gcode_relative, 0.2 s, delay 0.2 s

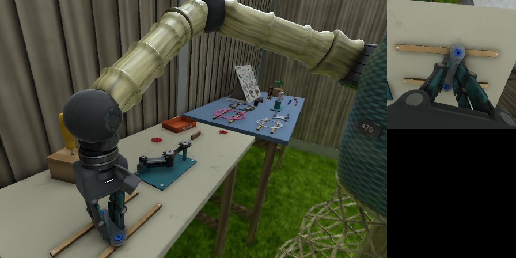R 765 107 27, 0 0 -100, 70 72 0, 19. Camera 609 415 369, -2 -93 -38, -100 0 6

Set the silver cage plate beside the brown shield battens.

G91 G1 X-0.4 Y0.2 Z-0.6 A0.0 B0.0 C0.0 S12.3
